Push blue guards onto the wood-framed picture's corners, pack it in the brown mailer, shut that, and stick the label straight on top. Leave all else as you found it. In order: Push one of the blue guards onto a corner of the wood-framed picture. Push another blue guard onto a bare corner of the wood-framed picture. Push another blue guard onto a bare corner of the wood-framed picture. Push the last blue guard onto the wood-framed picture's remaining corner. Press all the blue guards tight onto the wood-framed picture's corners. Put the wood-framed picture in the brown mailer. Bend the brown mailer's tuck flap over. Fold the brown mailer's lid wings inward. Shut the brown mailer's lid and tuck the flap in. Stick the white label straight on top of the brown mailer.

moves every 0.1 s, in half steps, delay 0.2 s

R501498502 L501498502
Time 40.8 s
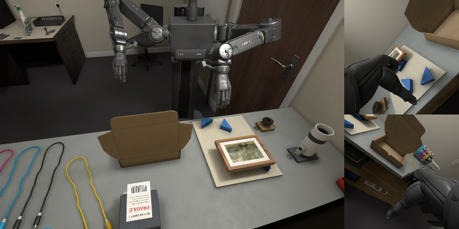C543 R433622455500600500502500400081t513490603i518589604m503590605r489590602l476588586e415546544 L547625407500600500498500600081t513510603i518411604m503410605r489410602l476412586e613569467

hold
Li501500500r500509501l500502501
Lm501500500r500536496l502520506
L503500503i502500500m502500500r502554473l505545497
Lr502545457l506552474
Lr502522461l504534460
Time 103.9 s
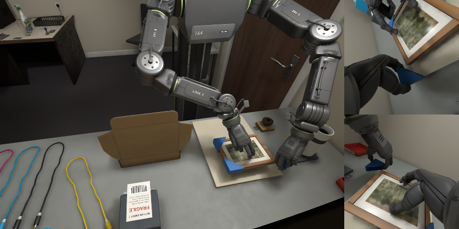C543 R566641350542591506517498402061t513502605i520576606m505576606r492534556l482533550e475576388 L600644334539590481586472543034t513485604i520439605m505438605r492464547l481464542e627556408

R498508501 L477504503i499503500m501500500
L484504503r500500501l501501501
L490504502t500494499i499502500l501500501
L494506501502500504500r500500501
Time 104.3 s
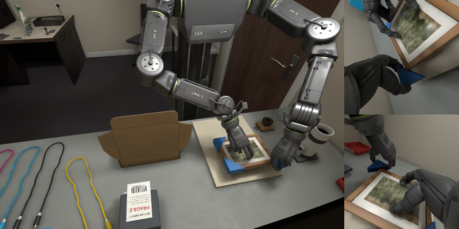C543 R566642350542591505517498402061t513502605i520576606m505576605r492534556l482533550e475577388 L596645334541589480585471544035t513485604i520439605m505438605r492464547l481465543e625555407

L494506502506500508500
L494506502511500515500t502494500
L494504502516500521500
L492502501515500524500r500500501
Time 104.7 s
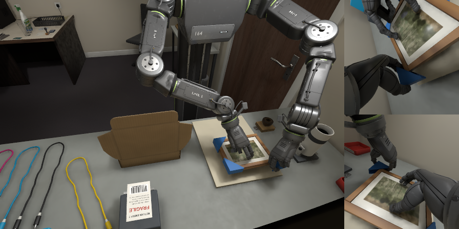C543 R566642350542591505517497402061t513502605i520576606m506576605r492534556l482533550e475577389 L595646334537591483586473543035t512485604i520438605m505438605r492464548l482465544e624558407

L487502501514500522500
L485500500509500516500
L480498500507500510500
L480498500
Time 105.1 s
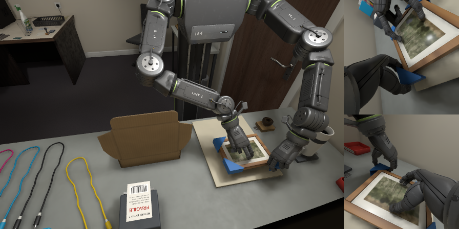C543 R566642350542591505517497402061t513502605i520576606m506576605r492534556l482533550e475577389 L593647334525596491589481541035t513486605i520438605m505438605r492464549l482465544e622564408

L480498500
hold
hold
hold
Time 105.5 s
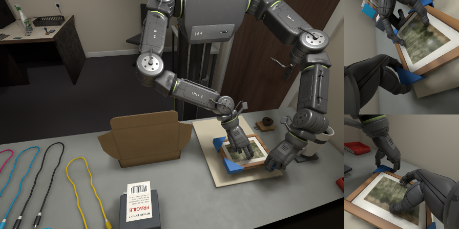C543 R566642350542591505517497402061t513502605i520576606m506576605r492534556l482533550e475577389 L590647334523597493590482540035t513486605i520438605m505438605r492464549l482465544e620565407

hold
Rm499501501
hold
Rm499502501 L500498500
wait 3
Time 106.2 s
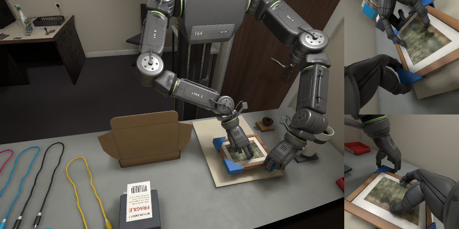C543 R566642350542591505517497402061t513502605i520576606m505576605r492534556l482533550e475577389 L590647334523597492590482540035t513486605i520438605m505438605r492464549l482465544e620565407

Rm499502500 L496498502t500495499i499502500l500500501
Lt500498500i500501500l500500501
L494498501t500501500i500499500m500499500l500500499
L492498501t500501500i500498500m500498500l500500499
L492498501t500502500i500497500m500497500
L492498501500498500500t501502500i500497500m500496500
